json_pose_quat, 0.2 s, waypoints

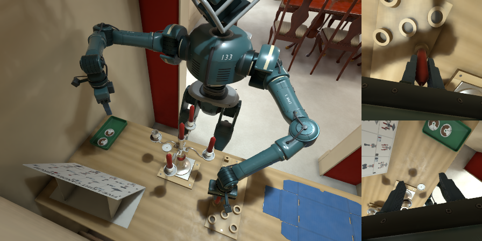R 437 -339 361, 0 -1 -100, -74 -67 1, 66. L 502 220 86, 1 1 -100, 21 -98 -1, 20. Base. Camera 840 176 961, -59 -26 -77, -41 91 1
{"right": {"position": [0.437, -0.339, 0.361], "rotation": [0.004, 0.914, -0.407, 0.000], "gripper": 0.066}, "left": {"position": [0.502, 0.220, 0.086], "rotation": [0.004, -0.995, -0.103, -0.003], "gripper": 0.020}, "base": [0.000, 0.000, 0.000]}

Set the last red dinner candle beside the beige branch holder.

{"right": {"position": [0.438, -0.339, 0.361]}, "left": {"position": [0.502, 0.220, 0.082], "gripper": 0.014}}
